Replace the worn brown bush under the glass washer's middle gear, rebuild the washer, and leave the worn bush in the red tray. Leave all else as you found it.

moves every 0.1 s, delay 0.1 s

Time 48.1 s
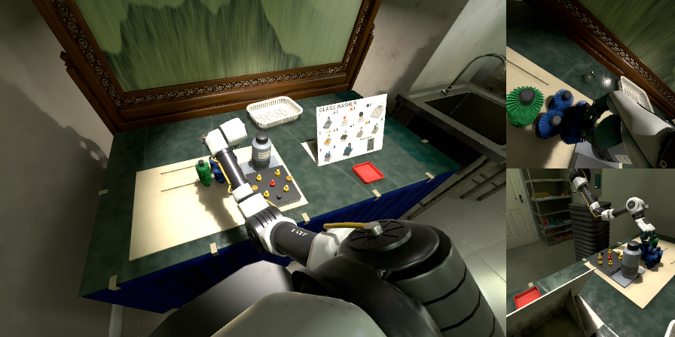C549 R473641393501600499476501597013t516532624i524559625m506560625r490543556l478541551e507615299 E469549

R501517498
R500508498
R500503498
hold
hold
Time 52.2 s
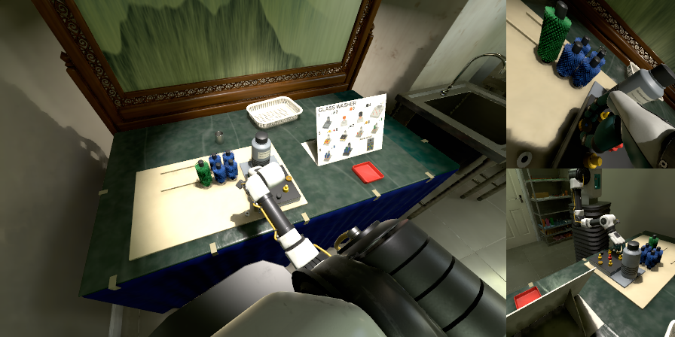C549 R499664368500600500465500594025t515526624i524566625m507565626r490540566l479539560e539629273 E468549

R500504499t500499500i500499500m500498499
Rt501509497i499494498m499493497r500500498l500501499
Rt502520493i498489497m499488495r500500497l501500497
Rt503526490i498487495m499486494l501500497
Rt503525491i498488496r500500497l501501497
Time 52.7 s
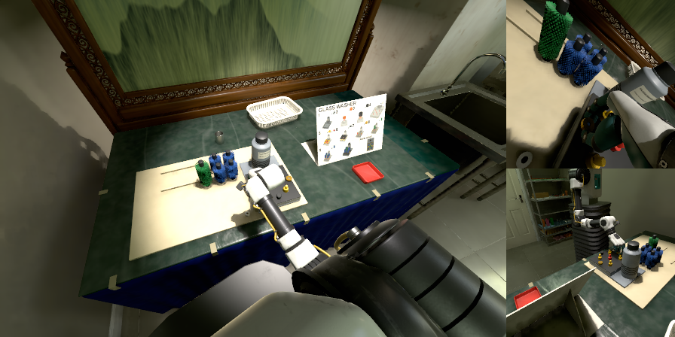C549 R500666368500600500465500594019t515529624i523564625m506563625r490540564l479539558e539630273 E468549

R499499499500491500500t504525491i498486496m500486495r500500497l501501497
R499499499500478500500
R499499499500469500500t503525491r500500497l500500498
R499499499500465500500l500500498
R499499498500465500500
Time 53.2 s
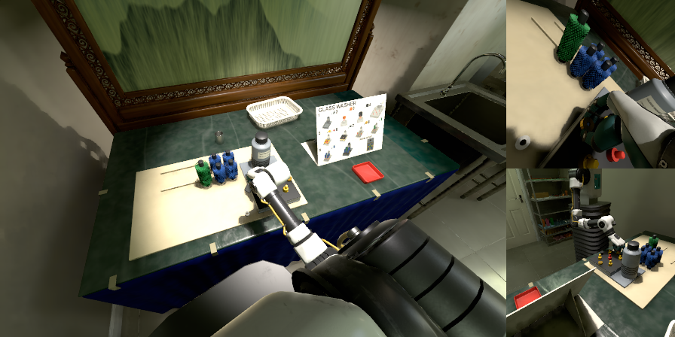C549 R499666368500600500440500580018t516529624i523564625m506561625r490540560l479540554e545628276 E468549

R499500498499465500500i498486495m499488494r500501497l500501498
R499499498499474500500
R500499498499486500500
R500499498
Rt501526490m500488495r500501499l500501499
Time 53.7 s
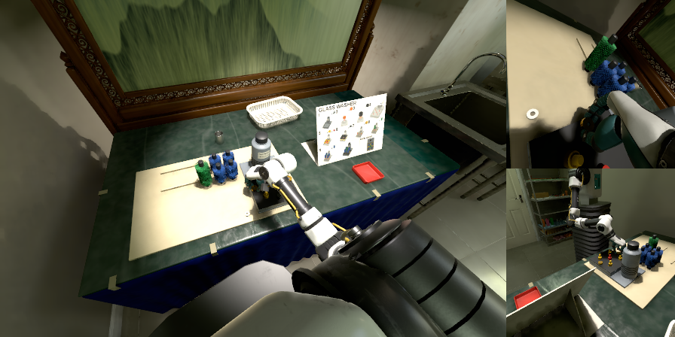C549 R499666368500600500413500549018t516529624i523563625m506561625r490541557l479541552e553624285 E468549

hold
R500498499500500500500
hold
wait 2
Rt500525490r499501500
hold
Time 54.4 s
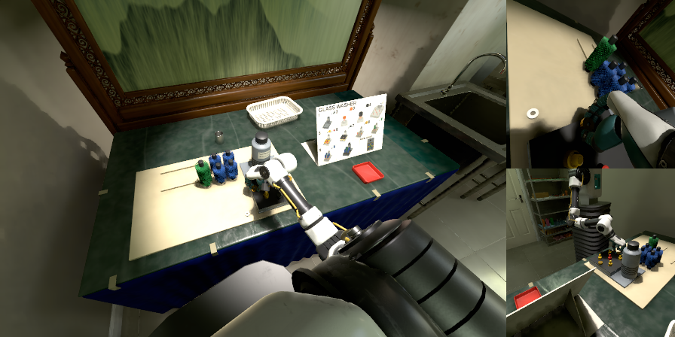C549 R500666368500600500413500549018t516529624i523563625m506562625r490542556l478542551e553623285 E468549

hold
hold
Rt501521493i499488496m499489495
Rt500509498i500495499m500495499
Rt500499500i500501500m500501500
Rt500497500i499503500m500503500
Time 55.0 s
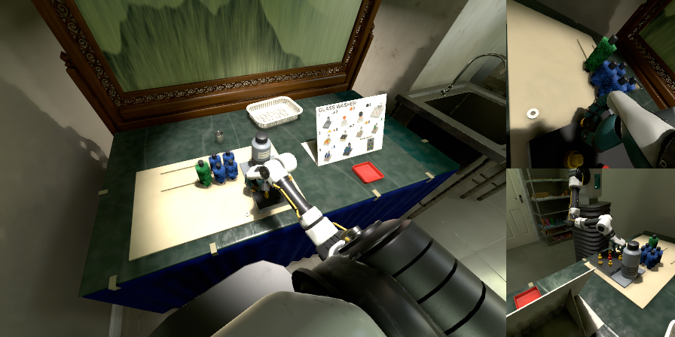C549 R500666368500600500413500549020t515528624i524564625m506562626r490543556l478542551e553623285 E468549

Rt500496500i499505500m500504500
Rt500488500i500512500m500514500r500499502l500499503
Rt500491500m500515499r500498506
Ri500507499m500509499r500499505l501498506
Ri500501500m500502500l500499504
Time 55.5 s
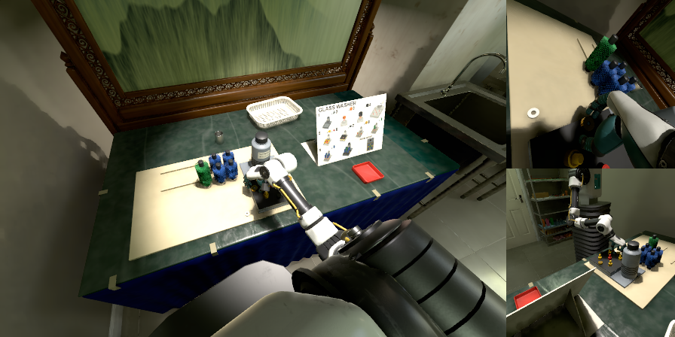C549 R500666368500600500413500549041t515519624i524575626m506575625r490541559l478541553e553623285 E468549

Rr500500502l500500503
Rm500499500r500500502l500500502
Rt500500501
Rr500500502
R492499498l501500501
R483500497r500500502
R485499504r500499501
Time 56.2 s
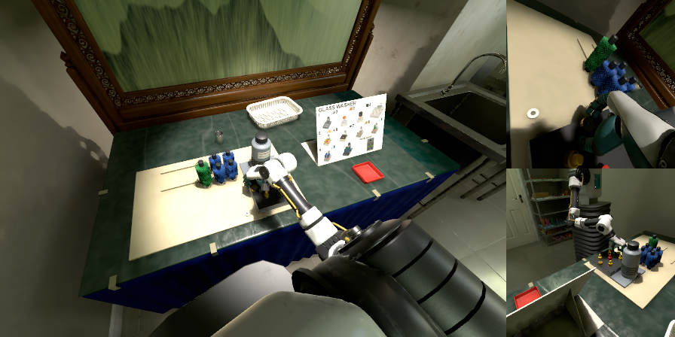C549 R499666368500600500413500549044t515517625i523576626m506577625r490541564l478540558e552624285 E469549

R495499513r500499501l500499501
R499498520
R495499521t497505499
R486498516t496508499
R479498507t497512499
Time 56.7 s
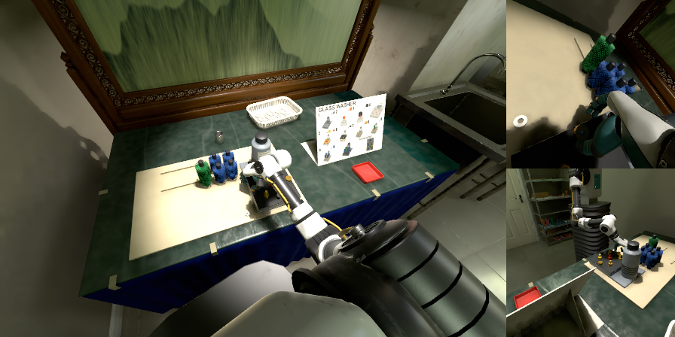C549 R495666374500600499413501549053t516509625i523576626m506577625r490540566l478539560e545623290 E469549

R478498495t501512499
R482498485t504511499
R493498479t506507500
R504499478t505501501
R514498486t502496501
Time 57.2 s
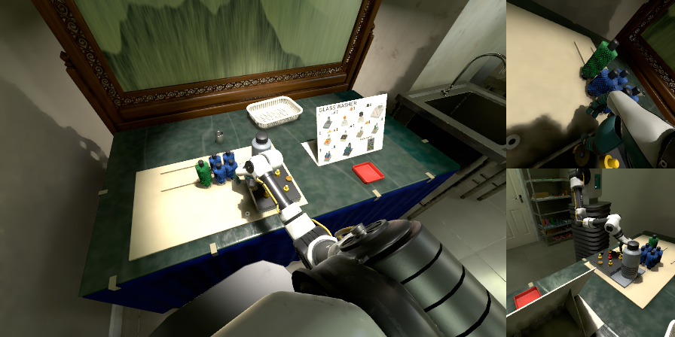C549 R488666371500600500413500549038t513523623i523576626m506577625r490540566l478539560e539625288 E469549

R519499494t500494501
R520499504t498491501
R517499513t495489501
R508499520t491489500
R498499522
